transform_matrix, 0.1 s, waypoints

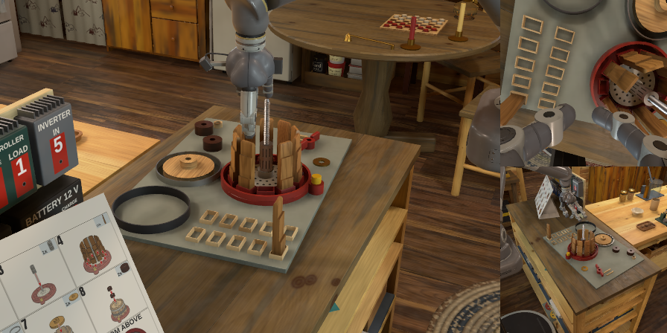R 599 226 240, 4 -9 -100, 33 -94 9, 17, tips 0 -21 175, 30 125 157, 0 20 178, -30 125 157. Base. Camera 79 1393 806, 36 -81 -46, -91 -41 1
matrix: 0.945 0.326 0.036 0.599 0.328 -0.941 -0.085 0.226 0.006 0.093 -0.996 0.240; gripper: 0.017; thumb: 0.000 -0.021 0.175; index: 0.030 0.125 0.157; middle: 0.000 0.020 0.178; ring: -0.030 0.125 0.157
base: 0.000 0.000 0.000

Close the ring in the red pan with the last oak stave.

matrix: 0.593 0.802 0.068 0.547 0.805 -0.591 -0.051 0.280 -0.001 0.084 -0.996 0.222; thumb: 0.000 -0.020 0.175; middle: 0.000 0.019 0.178
